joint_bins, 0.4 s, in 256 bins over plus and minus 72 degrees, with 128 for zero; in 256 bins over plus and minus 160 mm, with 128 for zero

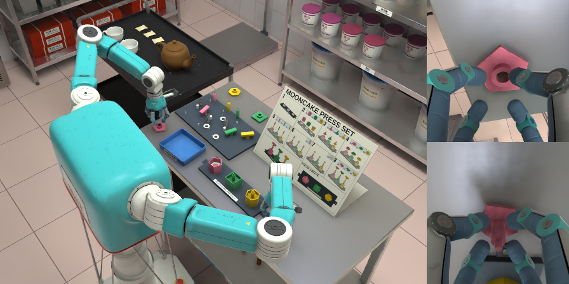R joints 68 71 -71 107 -93 80 87, 441 -328 32, -1 -1 -100, -81 59 0, 26, tips 0 -20 123, 20 0 123, 0 20 123, -20 0 123. L joints 83 85 -92 132 -91 69 11, 339 321 52, 0 0 -100, 61 -79 0, 33, tips 0 23 123, 23 0 123, 0 -23 123, -23 0 123. Torso joints 424. Base. Camera -262 -998 1339, 39 59 -71, 83 -56 -1

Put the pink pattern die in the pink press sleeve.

128 128 128 128 128 128 128 16 128 132 128 123 128 127 128 124 127 132 128 127 128 128 128 128 128 128 128 67 128 128 128 128 128 128 128 128 128 128 128 128 128 128 128 128
